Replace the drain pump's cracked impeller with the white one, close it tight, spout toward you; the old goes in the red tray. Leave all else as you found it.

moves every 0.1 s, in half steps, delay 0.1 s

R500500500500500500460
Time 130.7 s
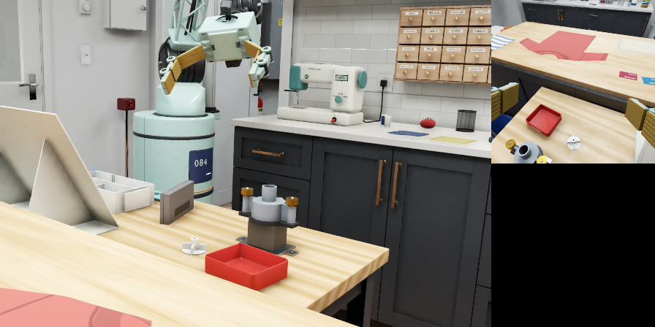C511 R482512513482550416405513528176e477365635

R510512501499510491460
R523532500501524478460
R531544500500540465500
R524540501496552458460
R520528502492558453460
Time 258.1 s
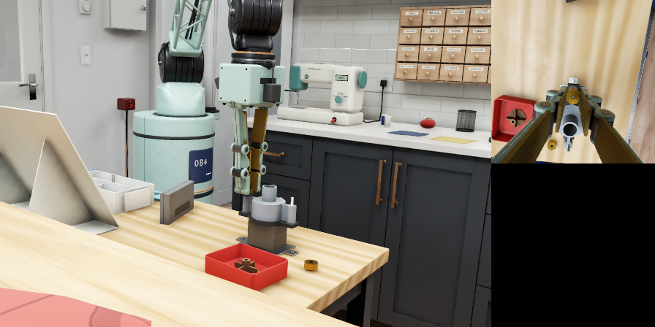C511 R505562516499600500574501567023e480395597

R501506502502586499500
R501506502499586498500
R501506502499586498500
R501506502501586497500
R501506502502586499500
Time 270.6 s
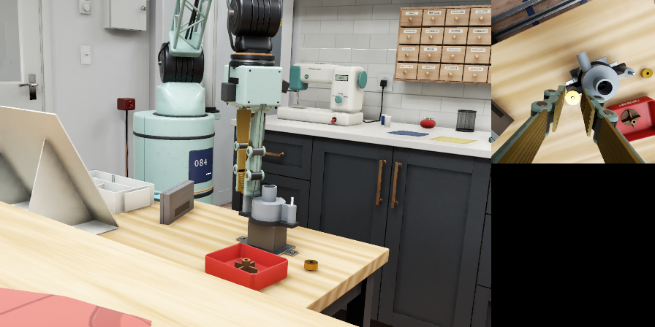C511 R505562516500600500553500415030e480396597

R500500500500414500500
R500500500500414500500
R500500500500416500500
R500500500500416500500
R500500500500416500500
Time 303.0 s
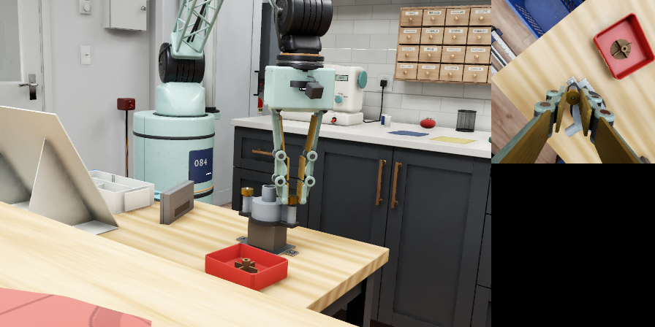C511 R527562500500600500401500485023e492410589

R500504500498568501500
R500504500500586500500
R500504500502586499500
R500504500500586500500
R500504500500586500500
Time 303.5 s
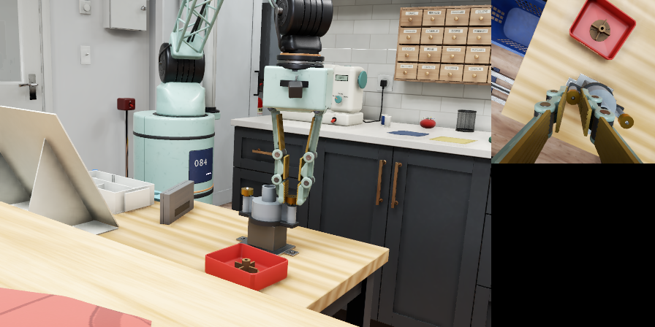C511 R527562500500600500411500546023e492409589

R500504500500586500500
R500504500499586498500
R500504500499586498500
R500504500499586498500
R500504500500586500500
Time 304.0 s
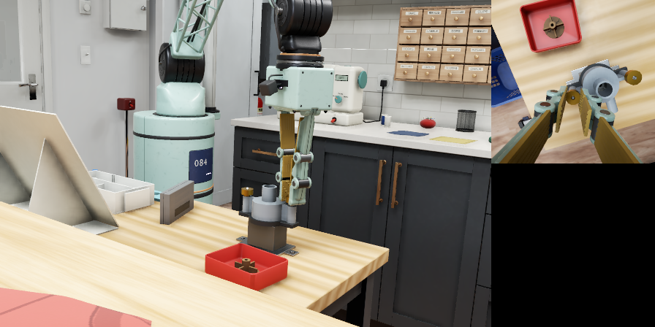C511 R527562500500600500469500595023e492409590

R500504500500586500500
R500504500499586498500
R500504500499584498500
R502504499500584500500
R502504499500586500500
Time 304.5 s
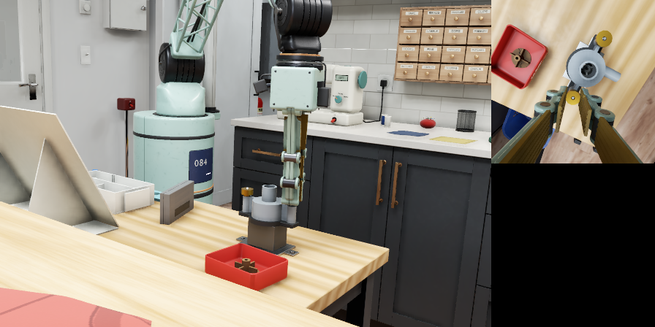C511 R527562500500600500544500590023e492409590

R500504500499586498500
R499504498499586498500
R499504498500586500500
R501504497500586500500
R502504499499586498500
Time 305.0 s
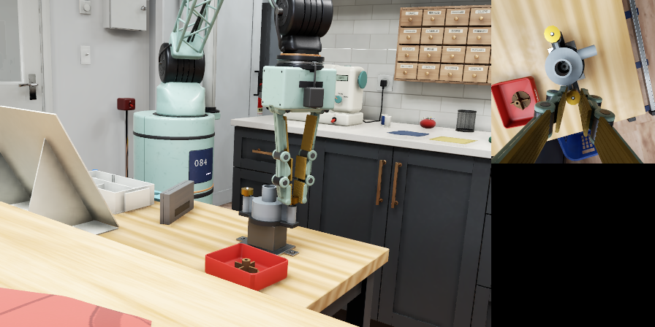C511 R527562500500600500594500533023e492409590

R501504497499586498500
R499504498499586498500
R499504498499586498500
R499504498499586498500
R499504498499586498500
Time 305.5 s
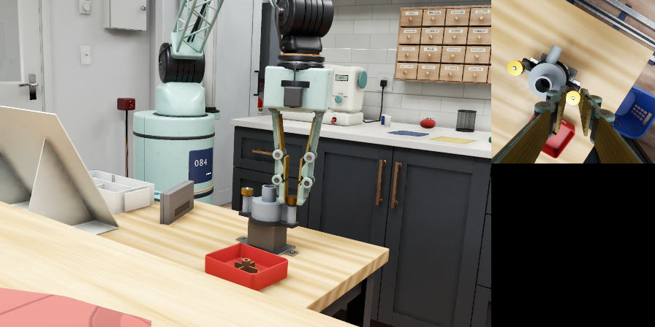C511 R527562500500600500590500457023e492409590

R499504498499586498500
R499504498499586498500
R499504498499586498500
R499504498499586498500
R499504498499584498500
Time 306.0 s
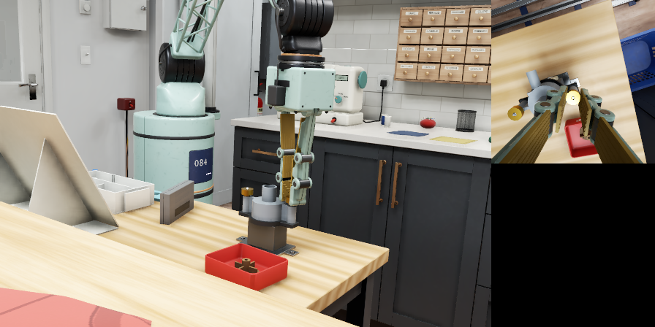C511 R527562500500600500534500406023e492410589

R499504498500584500500
R499504498500586500500
R500504500497586499500
R500504500497586499500
R500504500500586500500
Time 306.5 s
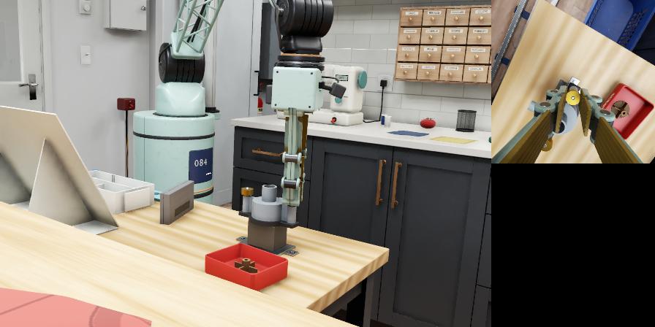C511 R527562500500600500459500409023e492409590

R499504498500586500500
R499504498500570500510
R500504500500542500507
R500504500500518500500
hold
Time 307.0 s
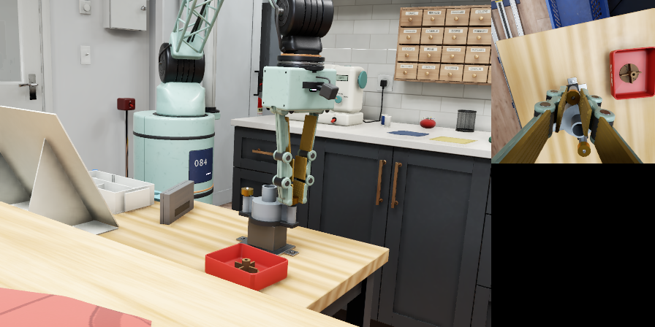C511 R527562500500600500416500446026e492410589

hold
hold
hold
hold
R500500500500466500500
R500500500500432500500
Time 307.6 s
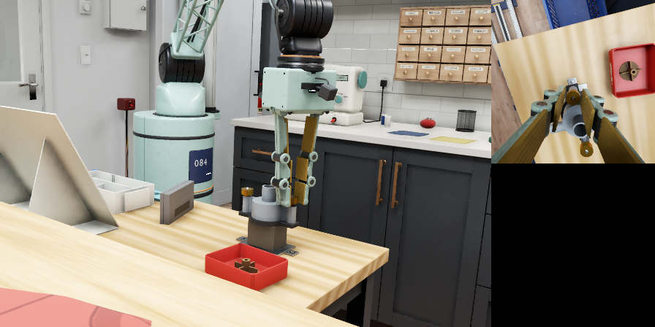C511 R527563500500600500420500440030e492410589

R500500500500416500500
R500498500500414500500
R500498500500414500500
R500500500500414500500
R500500500500416500500
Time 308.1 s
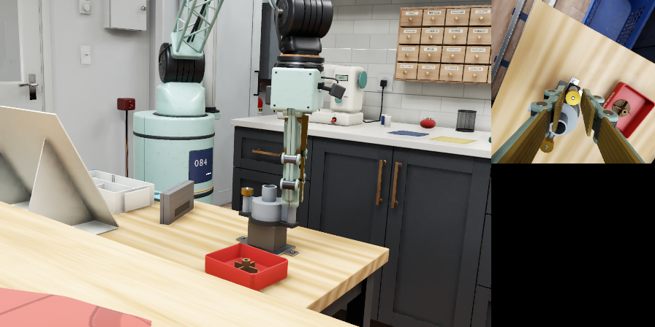C511 R527562500500600500486500401030e492410589

R500500500500416500500
R500498500500416500500
R500500500501416502500
R500500500501416502500
R500500500500414500500
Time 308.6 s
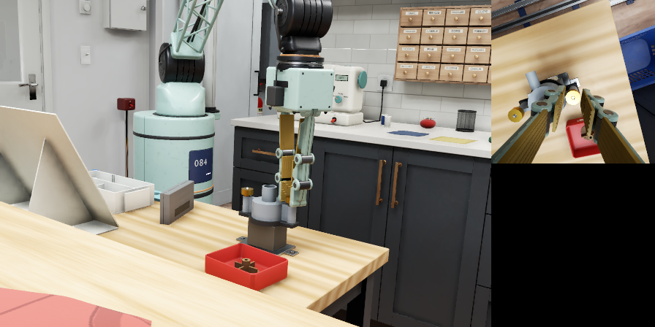C511 R527562500500600500559500419030e492410589

R500500500500416500500
R500500500498416501500
R502500499500416500500
R500498500500416500500
R499498498500416500500
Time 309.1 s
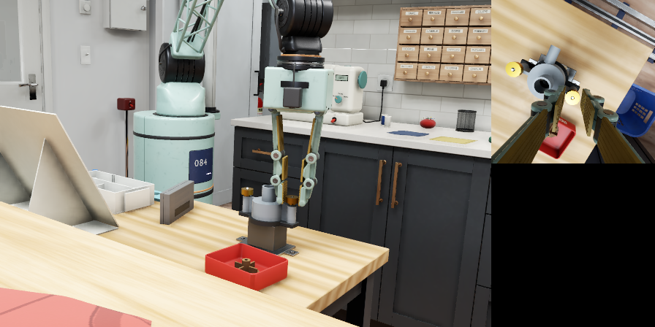C511 R527562499500600500599500484030e492409590

R500500500500416500500
R500500500500414500500
R500500500500414500500
R500498500498416501500
R500498500498416501500
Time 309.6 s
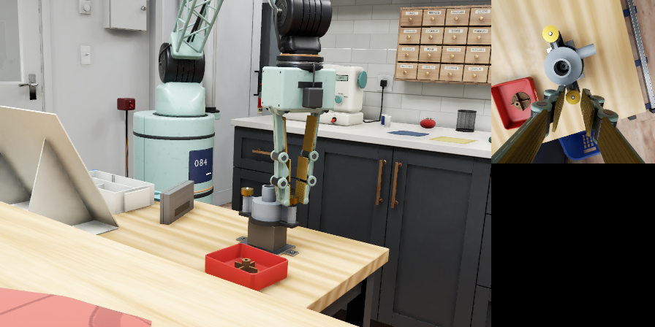C511 R527562499500600500581500558030e492409590

R501500502501416502500
R500500500501416502500
R500500500500416500500
R500500500500416500500
R500500500500414500500
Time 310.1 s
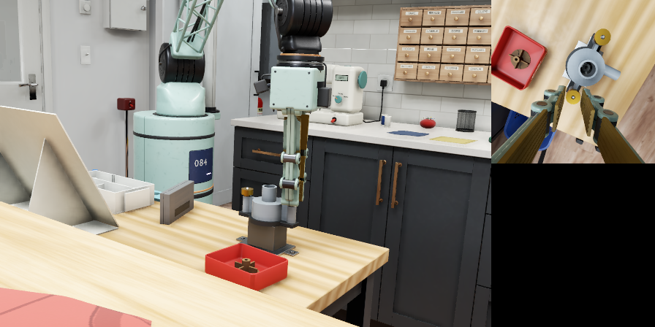C511 R527562500500600500518500598030e492409590

R500500500500414500500
R500498500500416500500
R500498500500416500500
R500500500500416500500
R500500500498416501500
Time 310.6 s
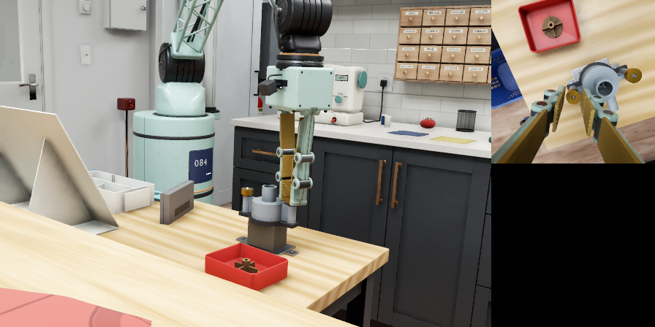C511 R527562500501600500443500582030e492409590

R500500500498416501500
R500500500500416500500
R500500500501420502470
R500500500500444500500
R500500500500472500500
